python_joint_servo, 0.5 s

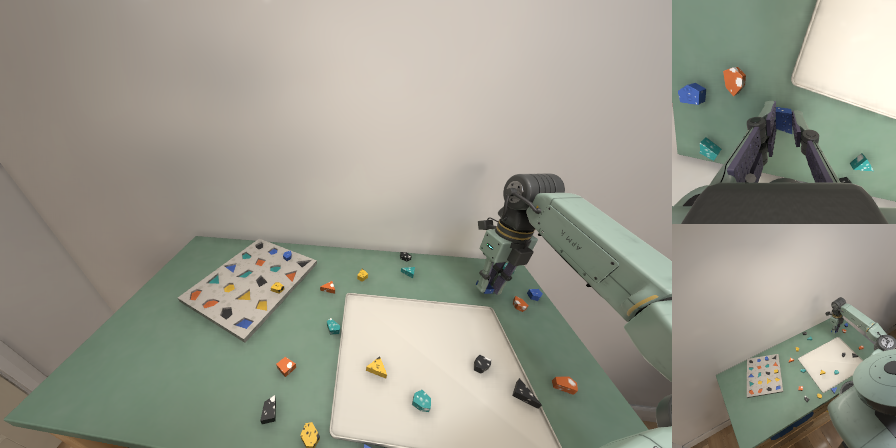R joints 75 102 -83 82 -79 98 -8, 709 -311 46, 0 0 -100, -29 96 0, 20. Torso joints 581. Base. Camera 245 10 491, 84 10 -54, 11 -99 0
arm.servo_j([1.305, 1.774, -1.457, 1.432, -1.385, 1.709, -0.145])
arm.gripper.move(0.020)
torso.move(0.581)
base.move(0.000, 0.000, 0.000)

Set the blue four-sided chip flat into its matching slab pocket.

arm.servo_j([1.320, 1.811, -1.394, 1.629, -1.316, 1.731, -0.085])
arm.gripper.move(0.014)
